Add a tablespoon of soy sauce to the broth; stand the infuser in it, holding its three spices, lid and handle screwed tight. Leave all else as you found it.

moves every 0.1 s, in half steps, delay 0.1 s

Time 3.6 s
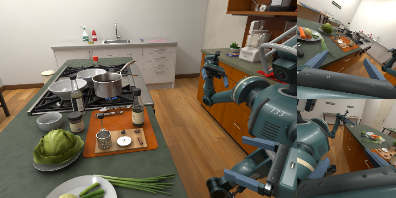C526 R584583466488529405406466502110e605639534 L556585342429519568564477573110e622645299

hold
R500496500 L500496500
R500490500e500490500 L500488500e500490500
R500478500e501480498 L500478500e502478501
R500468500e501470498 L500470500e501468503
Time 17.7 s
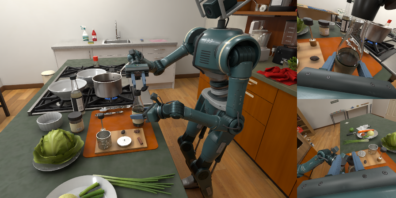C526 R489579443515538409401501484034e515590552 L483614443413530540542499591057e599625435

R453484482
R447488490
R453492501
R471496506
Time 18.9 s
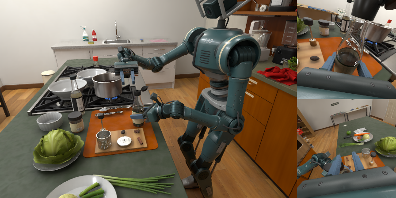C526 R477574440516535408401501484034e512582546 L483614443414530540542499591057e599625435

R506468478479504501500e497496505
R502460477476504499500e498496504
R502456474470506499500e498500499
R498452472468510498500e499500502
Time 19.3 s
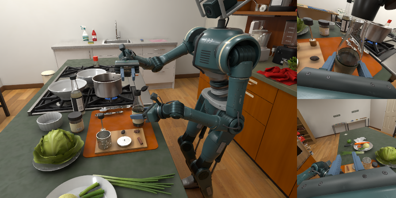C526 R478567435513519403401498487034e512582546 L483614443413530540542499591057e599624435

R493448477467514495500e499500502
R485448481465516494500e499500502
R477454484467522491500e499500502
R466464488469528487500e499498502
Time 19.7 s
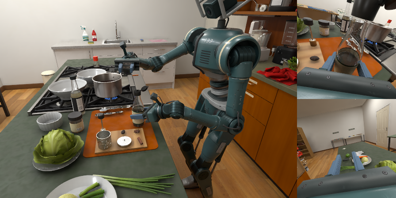C526 R475556431501493400400499499034e511582546 L483614443413530540542499591057e599625435

R456474494472532484500e499498502
R445490502477538482500e499500502
R438508508485542480500e499500502
R434528512493544477500e499500502
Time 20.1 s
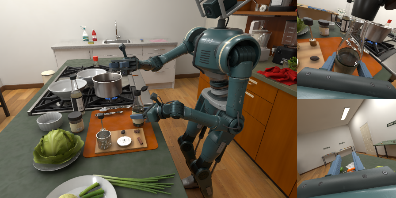C526 R464552430474476407404512524034e511581547 L483614443414530540542499591057e599624435

R435548519500546473500e498500504
R436570527510546471500e498498504
R441584534516546472500e498498504
R450598538523544471500e499498502
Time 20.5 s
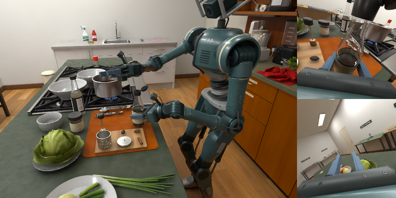C526 R450564435440487421422529555034e511581548 L483614443414530540542499591057e599624435

R463608544530542470500
R475610550535538470500
R486608556535534473500
R496604558535530473500
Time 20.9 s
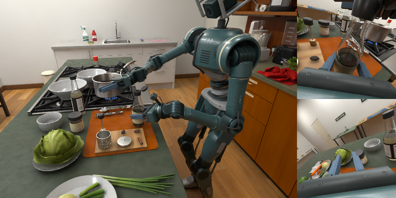C526 R444587446419518444449527582034e510581548 L483614443414530540542499591057e599624435

R506596556537526474500
R511584554536520477500e497496501
R516572550532516480500e496494503
R516558545527514482500e497496501
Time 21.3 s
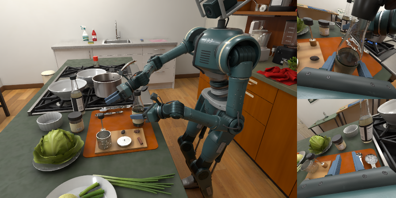C526 R446608458417546467469512594034e510581549 L483614443414530540542499591057e599624435

R516544537520510485500
R512532526516506490500
R507520517510504494500
R504508506504502495500
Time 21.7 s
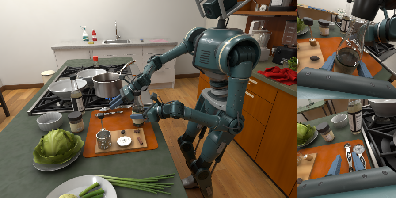C526 R449617465421558480476501597034e510581549 L483614443414530540542499591057e599625435

hold
hold
hold
R485522495499500502500
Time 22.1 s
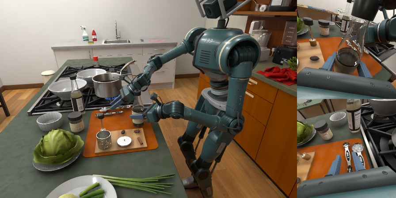C526 R449617466422559481476500597034e510581549 L483614443414530540542499591057e599625435

R472544493
R476548495
R487536496
R495520497
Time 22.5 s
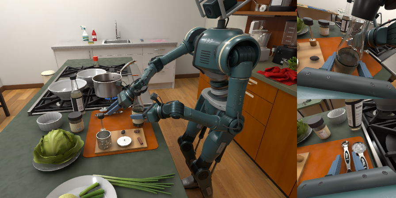C526 R445625465421558481477500597034e512583546 L483614443414530540542499591057e599625435

hold
hold
R499500502500500500474
R499500502
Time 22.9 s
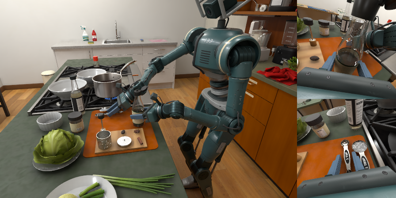C526 R444627465421558481476500597034e513584545 L483614443414530540542499591057e599625435

hold
hold
hold
hold
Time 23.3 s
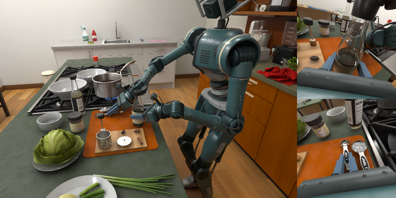C526 R444627465421558481476500597013e513584545 L483614443414530540542499591057e599625435

R500498500 L500496500
R500484500 L500484500
R500466500 L500466500
R500446500 L500444500
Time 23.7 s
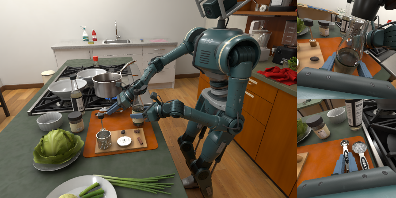C526 R444625465421558481476500597013e512583545 L483612443414531540542499591057e599625435

R500436500 L501430498
R499442502 L501436498
R501460503 L500456500
R500480500 L500478500
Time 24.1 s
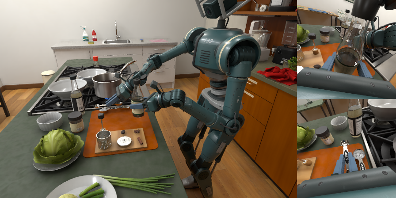C526 R444612465421558481476500597013e510578547 L483599443414531540542499591057e593623432

L500490500
R501498498
hold
hold
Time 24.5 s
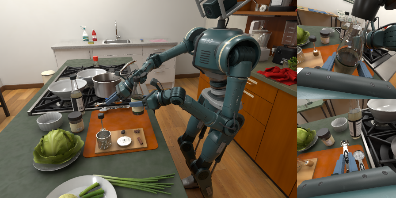C526 R444611465421558481476500597013e509577547 L483597443414531540542499591057e592623431

hold
R501472516500502500500 L488472507497502501500e471494499
R504440533 L472448515491504500500e438486490
R503422544500504500500 L445456531483508498500e414476485
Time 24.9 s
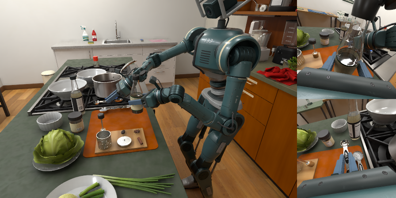C526 R445606467421558481477500597013e509576548 L481593444414531541543501590057e589623431

R504418546500504500500 L420482541475512497500e404468487
R505418554500504500500 L408492547473514496500e401460494
R507426563502506501500 L408496547473516496500e404454500
R509446578502508501500 L408496547470516497500
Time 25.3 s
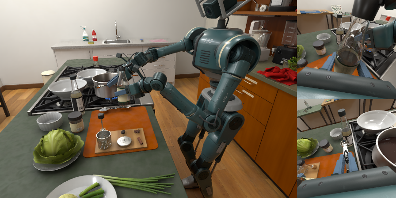C526 R446591476420558483479500598013e505570558 L466590452418540542550513586057e569616429

R509468591500508500500 L410496547470516499500
R508494597501508498500 L415496547470514499500
R509514600501510498500 L423496545467514499500
R510524598500510500500 L437498543466516501500
